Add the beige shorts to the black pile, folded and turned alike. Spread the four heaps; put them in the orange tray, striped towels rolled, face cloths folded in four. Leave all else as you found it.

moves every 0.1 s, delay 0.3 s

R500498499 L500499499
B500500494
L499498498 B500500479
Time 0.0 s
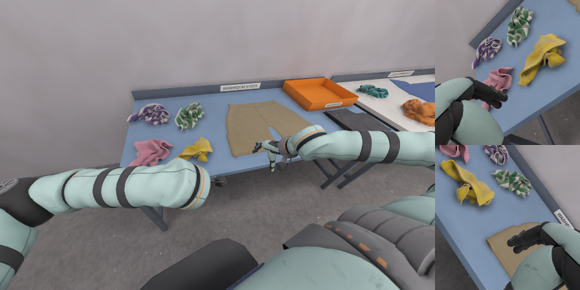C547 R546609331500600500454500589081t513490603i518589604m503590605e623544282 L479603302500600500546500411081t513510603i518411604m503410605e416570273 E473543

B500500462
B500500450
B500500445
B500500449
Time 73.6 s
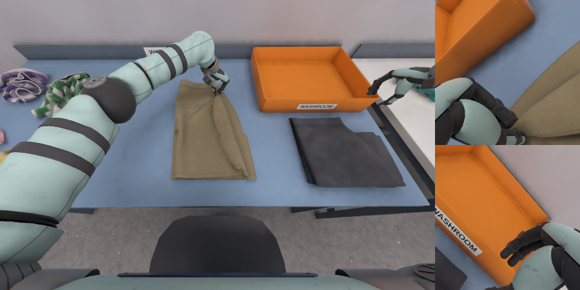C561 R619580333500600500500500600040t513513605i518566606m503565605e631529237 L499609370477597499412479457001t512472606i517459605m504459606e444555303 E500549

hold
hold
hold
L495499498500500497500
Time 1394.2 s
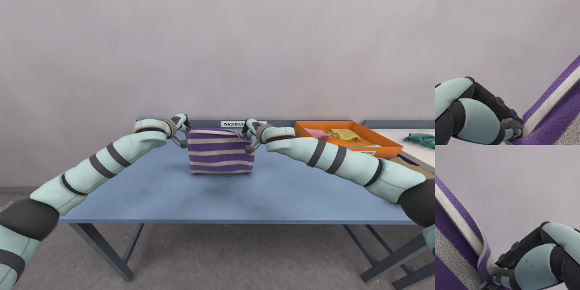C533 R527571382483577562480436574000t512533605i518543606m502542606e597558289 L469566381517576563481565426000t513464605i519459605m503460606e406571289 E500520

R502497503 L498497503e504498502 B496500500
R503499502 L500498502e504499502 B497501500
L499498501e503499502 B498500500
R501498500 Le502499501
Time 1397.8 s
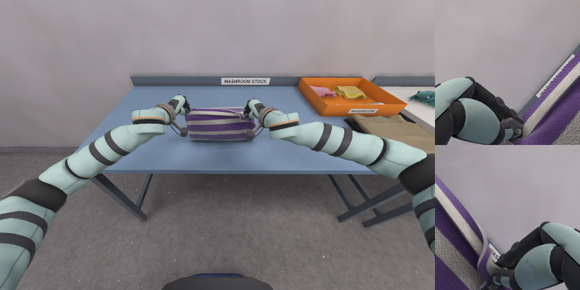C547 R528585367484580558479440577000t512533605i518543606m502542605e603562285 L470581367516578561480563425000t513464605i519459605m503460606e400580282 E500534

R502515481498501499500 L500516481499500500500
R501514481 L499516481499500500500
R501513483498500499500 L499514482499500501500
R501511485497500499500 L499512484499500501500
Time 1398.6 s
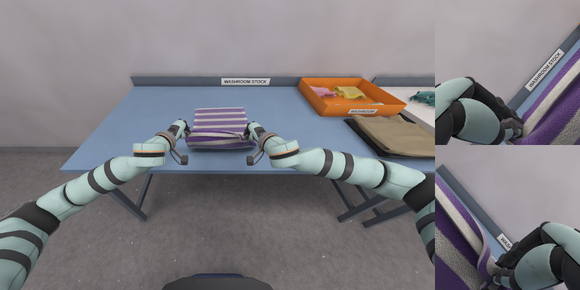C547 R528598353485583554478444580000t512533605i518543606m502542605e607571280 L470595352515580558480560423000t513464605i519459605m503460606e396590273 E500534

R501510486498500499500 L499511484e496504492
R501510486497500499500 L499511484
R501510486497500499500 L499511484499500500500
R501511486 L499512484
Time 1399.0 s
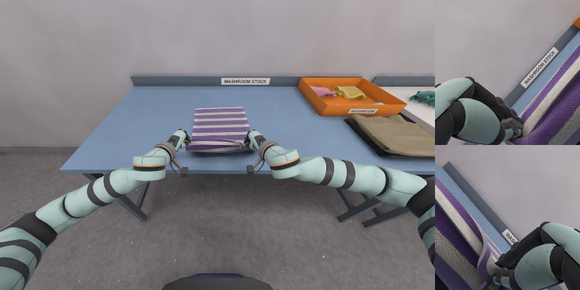C547 R528604347486585551478447582000t512533605i518543606m502542605e609572278 L471601346515580557480559422000t513464605i519459605m503460606e395594268 E500534

R501510487498500499500 L499512485499499501500
R501510487497500499500 L500511485
R501510486 L500512485
R501510486498500499500 L499512484499500500500
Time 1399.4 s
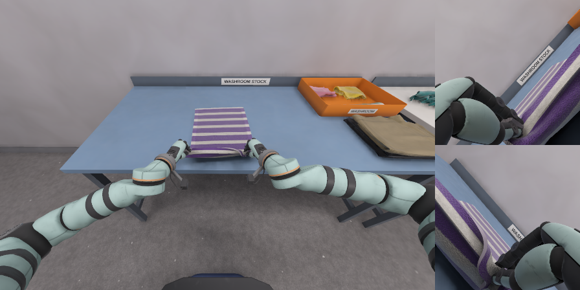C547 R528609341487586548477450583000t512533605i518543606m502542605e610575276 L471607339515581557480559422000t513464605i519459605m503460606e393598264 E500534

R502508488 L499509486
R501505491498501499500e501500499 L499507488
R501505492498501499500 L499506489
R501505492498500499500 L499506489
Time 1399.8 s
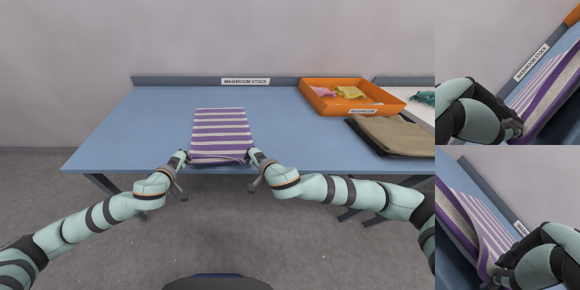C547 R528614336487588545476453585000t512533605i518543606m502542605e610578274 L471613333515582556480558421000t513464605i519459605m503460606e393602259 E500534

R501505492498500499500 L499507489
R502504492498500499500 L499506490e497501495
R502504492498500499500 L499506489
R502505492498500499500 L499506489
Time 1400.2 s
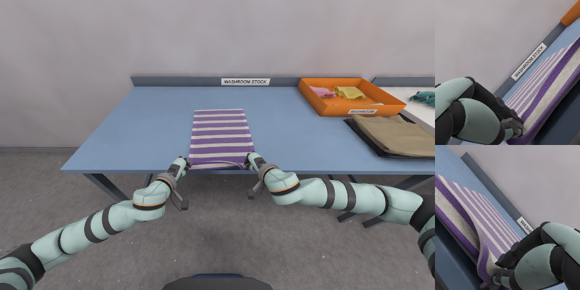C547 R528617333488590543476455586000t512533605i518543606m502543605e611579273 L471616329515582556480558421000t513464605i519459605m503460606e393604255 E500534

R501505491 L499506489
R501504492499500500500 L499506490
L499503494
R502499498499501499500 L499500497
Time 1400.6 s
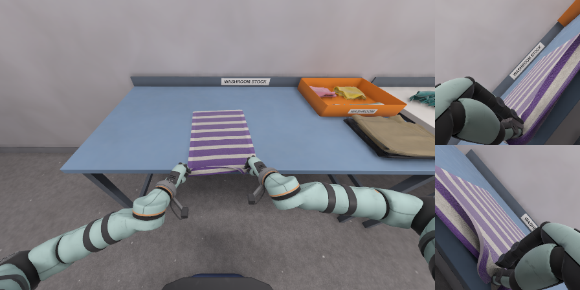C547 R529620330489591540476458588000t512533605i518543606m502543606e611580272 L471620325515582556480558421000t513464605i519459605m503460606e392606251 E500534

hold
R501498499500500500500
hold
hold
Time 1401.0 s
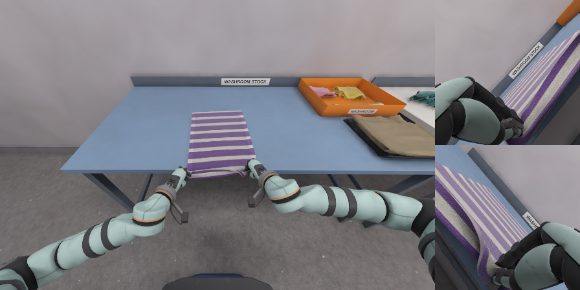C547 R529621328489591539476460588000t512533605i518543606m502543605e611581271 L471621323515582556480558421000t513464605i519459605m503460606e392607249 E500534

Rt506538476i496473484 L498498499500500501500t506463476i495526484
Rt504526486i498483491m502495496 Lt504475486i497516492m501506495
R501497498t501499498i499509501m501512500 L498498498t501500498i499492501m500489499
R501496498t500479500i500521500m500520500 L498498497t500520500i499481500m500481499
R502496498t500475500i500522500m500524500 L498498497t499524500i500478499m499477499
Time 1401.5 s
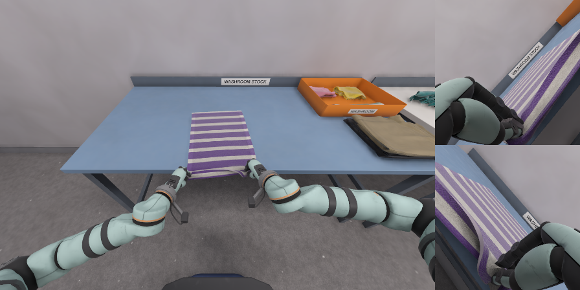C547 R529621328489591539476459588000t512533605i518543606m502543605e611581271 L471621323515582556480558421000t513464605i519459605m503460606e392607249 E500534

R501496497t500476499i500521497 L498497497t498527500i498480497m500479500
R500496497t500489500i500510499m501508500 Lt499512500i499491499m500491500
Rt500498500i500503500 L500498498t500503500m500498500
R499497498 L500498497t500498500i500502501
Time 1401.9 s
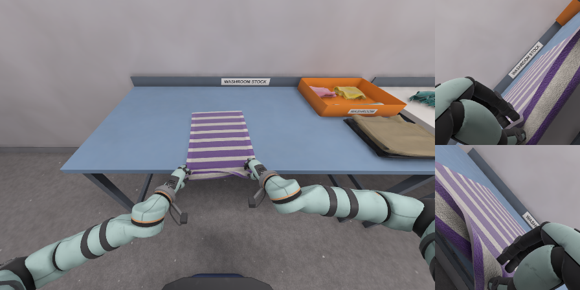C547 R529621327489591539476459588027t513520605i518559606m503560606e612581271 L470621322514582556479557421019t513476604i518444606m503444605e391607248 E500534

R499497497 L499498497
R500496497i500499500 L499498497
hold
R500498498
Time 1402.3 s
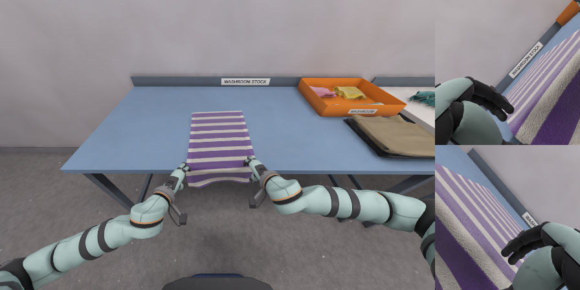C547 R529620327489591539476459588046t512510604i518569606m504568606e612581271 L470621321514582556479557421040t513487604i517435605m503435605e391606248 E500534

hold
hold
hold
hold
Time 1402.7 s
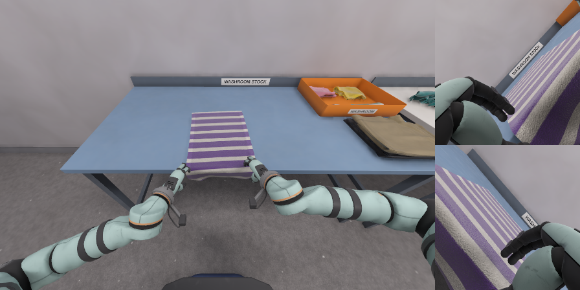C547 R529619326489591539476459588045t512511604i518568606m504568606e612581271 L470621321514582556479557421038t513486604i517436605m503435605e391606247 E500534

R499498499 L499499499
hold
hold
hold
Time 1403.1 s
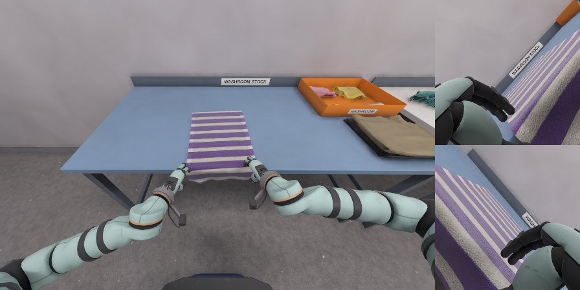C547 R529619326489591539476459588045t512511604i518568606m504568606e612581271 L470621321514582556479557421038t513486604i517436605m503435605e391606247 E500534

R501495497 L497497495
R502491494 L494495491
R503489493e504492500 L493494490
R503490494e504491501 L493495491
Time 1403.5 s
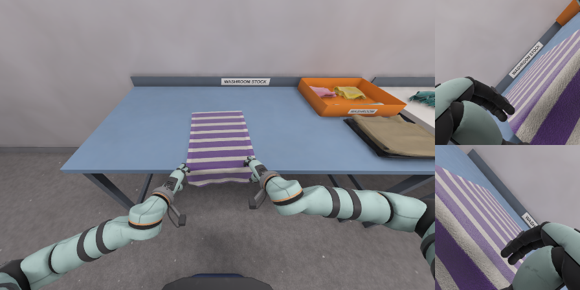C547 R529619326489591539476459588045t512511604i518568606m504568606e612581271 L470621321514582556479557421038t513486604i517436605m503435605e390606247 E500534

R503490494 L493495491
R503489495 L494494493499500500500
R499486498496503499500 L499486499494496501500e504498513
R494483502493507498500 L504478506488493502500
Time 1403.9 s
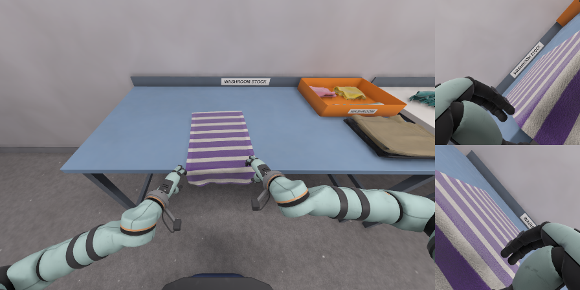C547 R530615324489591539476459588045t512511604i518568606m504568606e613578271 L467619317515582556479557421038t513486604i517436605m503435605e387605244 E500534

R492482504491508498500 L507475509486492503500
R492482505491508498500 L508476509486493503500
R492485511493507499500 L510480515487494503500
R492488518494506499500 L511484522489494502500
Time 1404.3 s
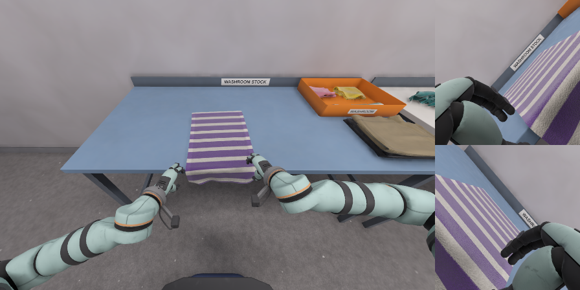C546 R529610323492593535480464591045t512511604i518568606m504568606e612576274 L466614317511587548483549415038t513486604i517436605m503435605e389604249 E500534

R492490521494506499500 L511486526490493501500e535496534
R491491522494506500500 L510487526490494501500
R491491522494506500500 L510486526490494501500
R492491520495505499500 L510487524490494500500
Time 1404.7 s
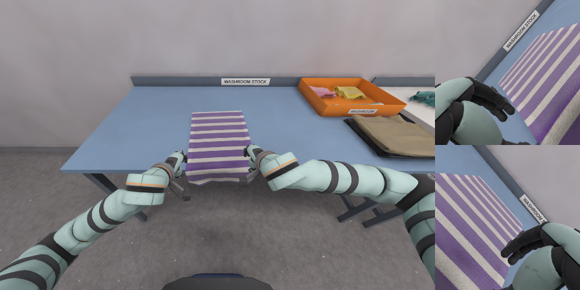C547 R526604328497597524490476597045t513511604i518568606m504568606e603573283 L470606324504595531491531405038t513486604i517436605m503435605e405608264 E500534

R495493511497503500500 L507491513494497500500
hold
hold
hold
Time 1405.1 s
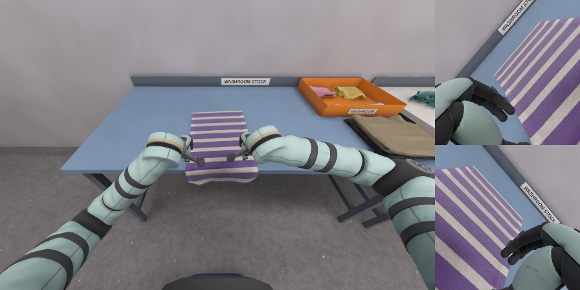C547 R523601337500599515498485599045t513511604i518568606m504568606e595570289 L474602334501599517499517401038t513486604i517436605m503435605e420604276 E500534

hold
L500499500
Le489489506
Le475473513
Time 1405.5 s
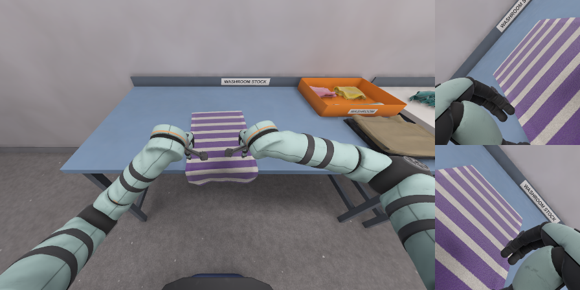C547 R522600339500599514499486599045t513511604i518568606m504568606e594570290 L475601336500599514500514401038t513486604i517436605m503435605e421603278 E500534

Le468461517
Le470454517
Le475451515
Le480450512
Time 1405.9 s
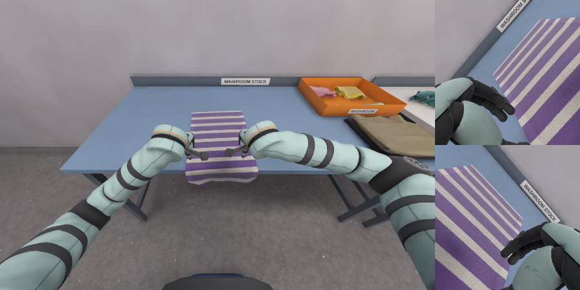C547 R522600338500599514499486599045t513511604i518568606m504568606e594570289 L475601336500599514500514401038t513486604i517436605m503435605e416598280 E500534

Le485451510
Le492464507
hold
hold
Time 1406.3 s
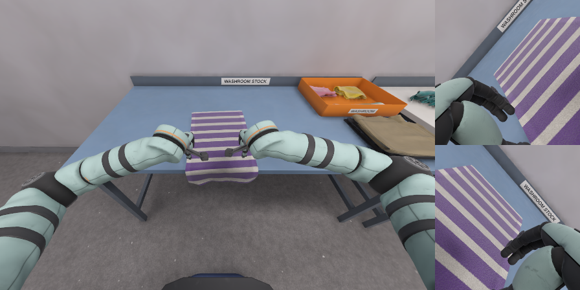C547 R522600338500599514499486599045t513511604i518568606m504568606e594569289 L475601336500599514500514401038t513486604i517436605m503435605e404577287 E500534

hold
B503500500
B510500500
B521499501
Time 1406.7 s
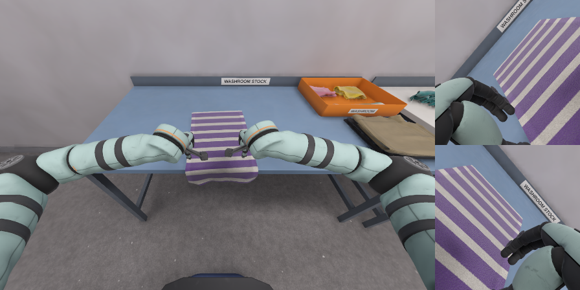C547 R522600338500599514499486599045t513511604i518568606m504568606e594569289 L475601336500599514500514401038t513486604i517436605m503435605e402568288 E500534

B532498502
B542498502
B549498502
B553498502
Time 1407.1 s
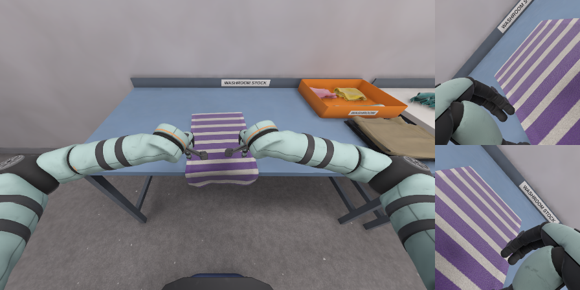C546 R522600339500599514499486599045t513511604i518568606m504568606e594570292 L475600337500599514500514401038t513486604i517436605m503435605e402568291 E500534

B556498502
B556498502
B553498502
B548498502
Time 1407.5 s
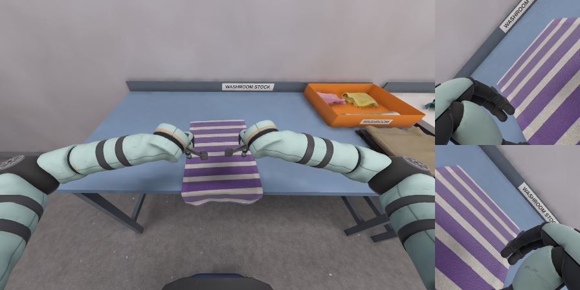C547 R522601339500599513499487599045t513511604i518568606m504568606e594570289 L475601336500599514500514401038t513486604i517436605m503435605e402568288 E500534

B542498502
B533498501
B522499501
B511500501
